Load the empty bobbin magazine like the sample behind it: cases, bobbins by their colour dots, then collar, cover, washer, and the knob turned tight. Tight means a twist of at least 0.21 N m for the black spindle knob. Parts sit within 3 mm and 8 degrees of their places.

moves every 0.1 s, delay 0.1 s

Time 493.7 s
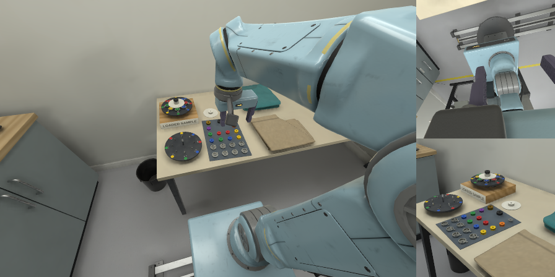C548 R515574330501600500597499523072e543516253

hold
R500504502500495500500
R499511504500487500465
R499520507500482500500
R498529511500480500500
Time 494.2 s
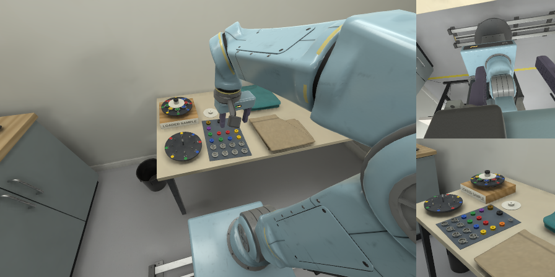C548 R515578332501600500592499538053e543516255

R497537515500481500500
R497543519500481500500
R497547520501481500500
R497549521501481500500
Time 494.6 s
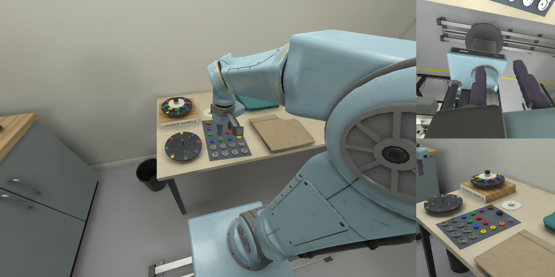C548 R513597340501600500577500564037e540515268

R497549520500481500500
R498550520500480500500
R498550519501481500500
R498551518501481500500
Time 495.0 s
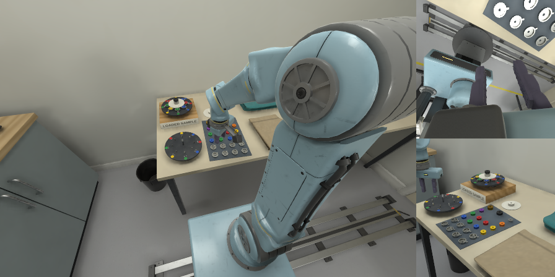C548 R512618348501600499555500583037e535517287

R499551518501481500500
R499551517501481500500
R500547514501480500500
R501541509500480501500
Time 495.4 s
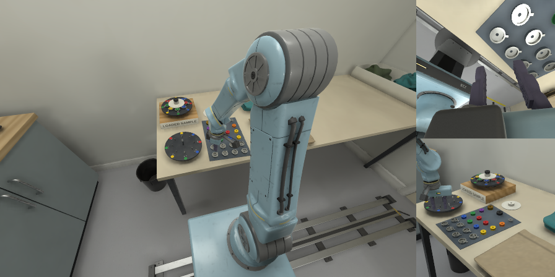C548 R512640355501600500529500596037e530524307

R502532505500481501500
R502523503501481500500
R501513502501486500500
R501505500500494500500
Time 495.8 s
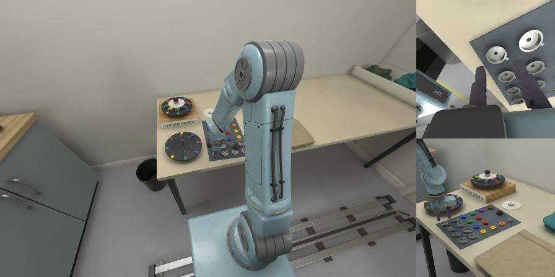C548 R512650356500600500504500600037e530529316

hold
hold
R500501501
R498507501
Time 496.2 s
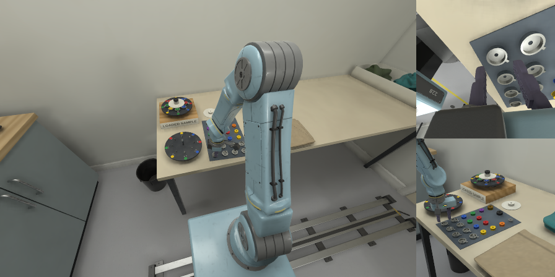C548 R512651356500600500502500600037e530529318

R497514501500499500500
R498514500
R499511500500500500463
hold
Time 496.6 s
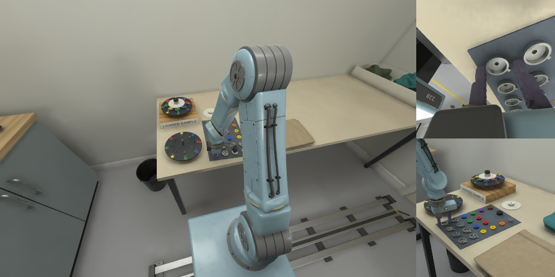C548 R512657357500600500501500600033e528532322

R500502500
hold
hold
hold
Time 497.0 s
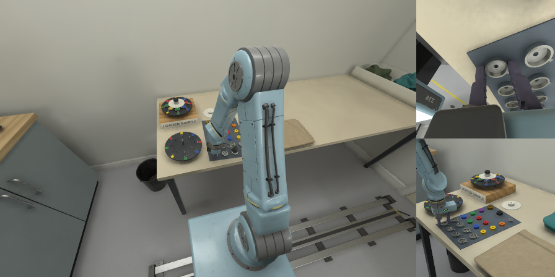C548 R512657357500600500501500600030e528533322

R500499499500501500500
R500493499500504500500
R498486501500509500500
R491480502500519500500
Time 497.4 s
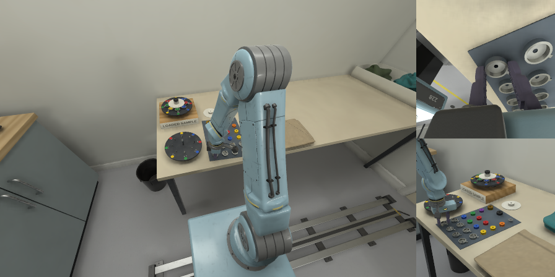C548 R511654357500600500508500600030e528531320

R482476504500530500500
R470477506500535500500
R461481508500536500500
R457487509500535500500
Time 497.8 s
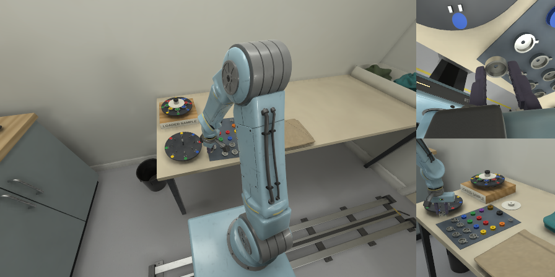C548 R500645359500600500554500584030e521528312

R457492509500536500500
R462497509500536500500
R468499509500536501500
R477501508500535501500
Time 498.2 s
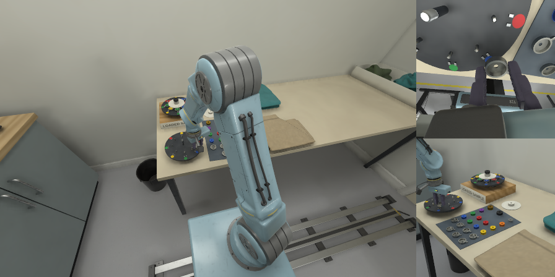C548 R483642363500600500590500545030e509531312

R485503507500533500500
R492503504500521500500
hold
R501500500500501500500
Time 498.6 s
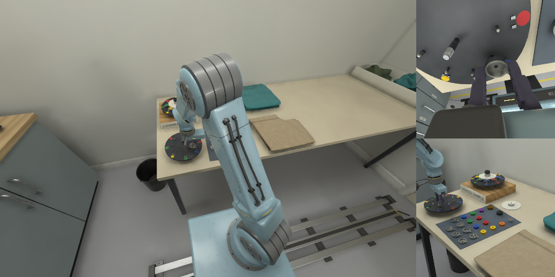C548 R479643365500600500599500515030e504534312

R500500500
R500500500500500500500
R500500500
R498503500
R496507500500499500500
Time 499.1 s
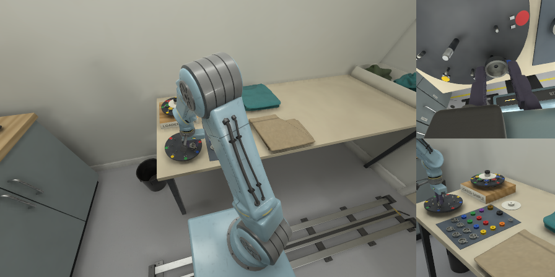C548 R479643365500600500599500514030e503534312

R496509500
R499510500
R500509500
R500508501
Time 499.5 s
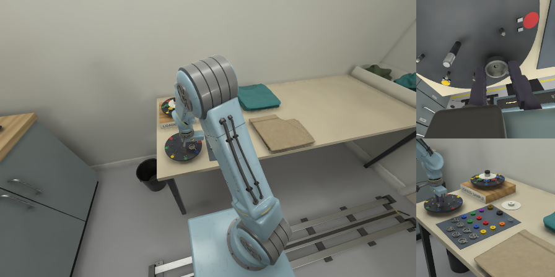C548 R478647365500600500599500515030e502536314

R500505500
hold
hold
hold
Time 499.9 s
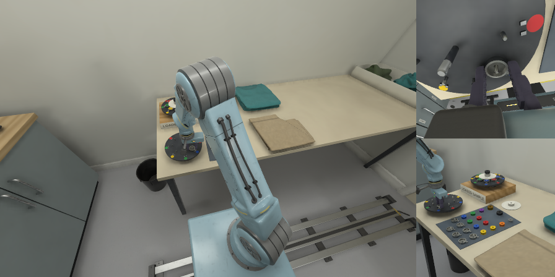C548 R478649365500600500599500515030e501536315

R500500500500500500510
R500500500500500500505
hold
hold
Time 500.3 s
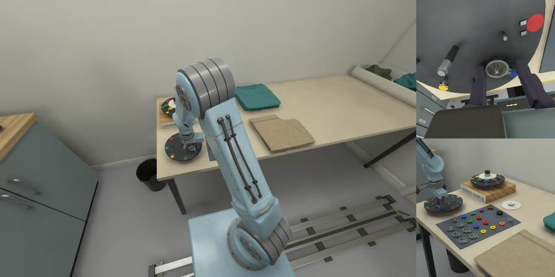C548 R478649365500600500599500515035e501536315

hold
hold
R501496500
R502490501
R510488503
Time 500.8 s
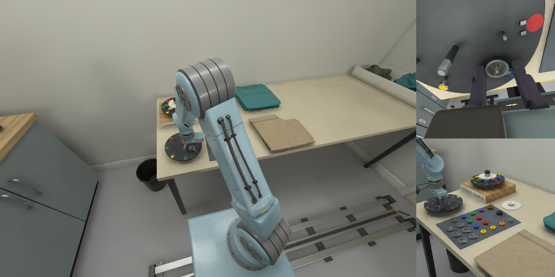C548 R478648365500600500599500515035e502535314

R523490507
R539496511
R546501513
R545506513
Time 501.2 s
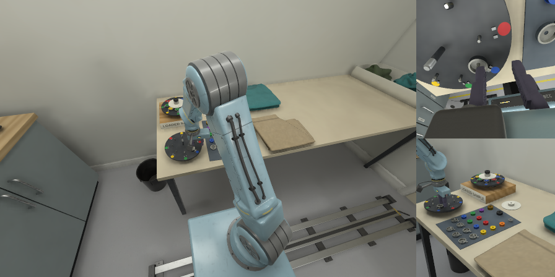C548 R489645368500600500599500515035e510533316

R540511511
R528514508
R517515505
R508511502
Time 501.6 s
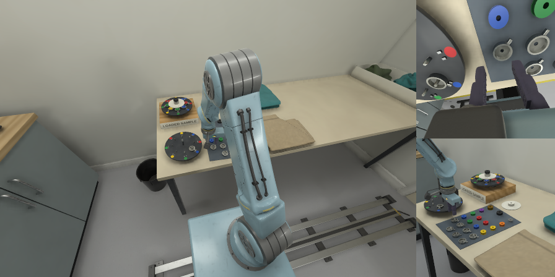C548 R504650372500600500599500515035e515535321

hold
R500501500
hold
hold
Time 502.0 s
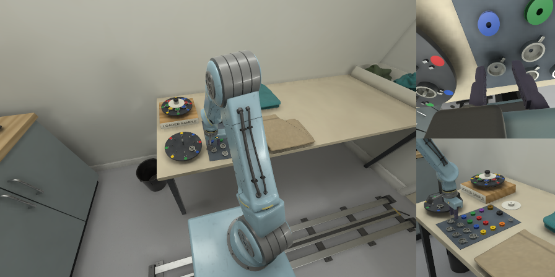C548 R506652373500600500599500515035e515536322

hold
R500499496500501500500
R501498491
R501498486500501500500
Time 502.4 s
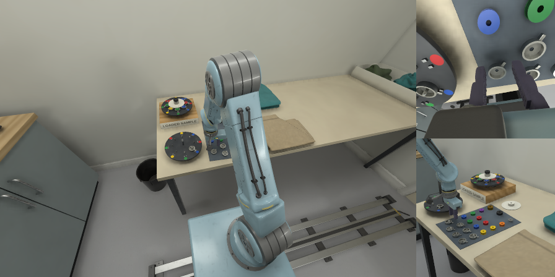C548 R506651371500600500599500514035e516535321

R500499484500501500500
R500502487
R501504492500501500500
R501503496
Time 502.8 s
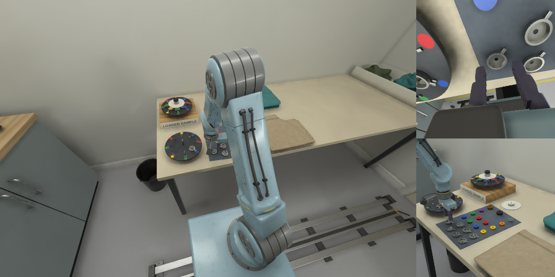C548 R506652366500600500599500513035e516533319

hold
hold
hold
R499506501
R499512501
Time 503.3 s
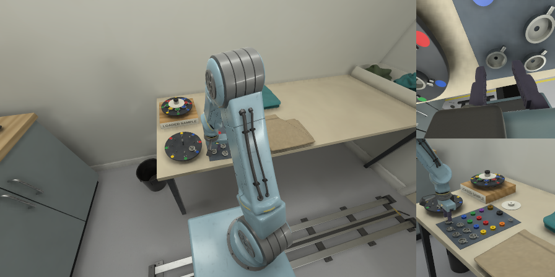C548 R506652365500600500599500513035e515534319

R500513500500499500500
R500509499500499500465
R500505500
hold
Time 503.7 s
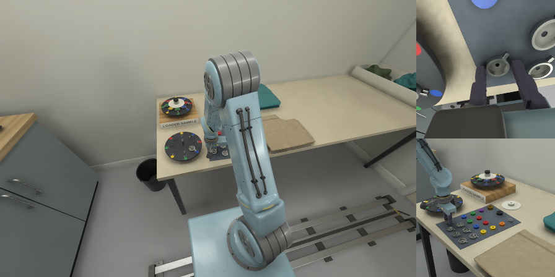C548 R506657365500600500599500514032e515536322

hold
hold
hold
R499500500500501500500
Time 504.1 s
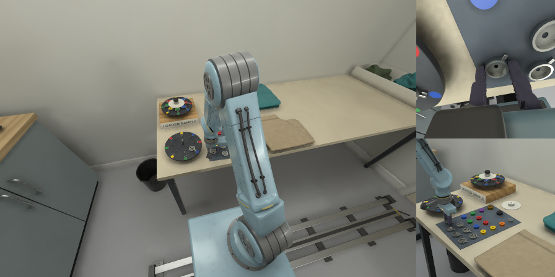C548 R506657365500600500599500514030e514536322

R499493501500504500500
R497485502500509500500
R490477506500515500500
R480473511500520500500
